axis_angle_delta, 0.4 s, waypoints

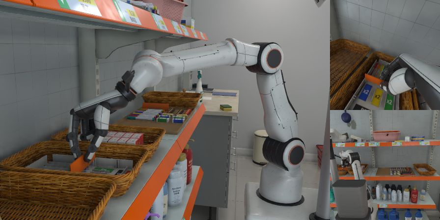R 622 448 68, 4 34 -94, 100 2 5, 0, tips 21 57 176, 34 76 178, 9 76 178, -14 61 79, -31 60 72. Base. Camera 224 1214 357, 22 -96 -19, -97 -23 1

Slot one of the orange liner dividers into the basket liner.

position: 0.1 -0.2 -0.1; rotation: 0.91 0.00 0.42 1.5; gripper: 0.0; thumb: 0.2 1.3 -0.4; index: -0.2 -0.7 -0.3; middle: 0.0 -0.7 -0.3; ring: 0.0 0.0 0.0; little: 0.1 0.0 0.0
base: 0.0 0.0 0.0
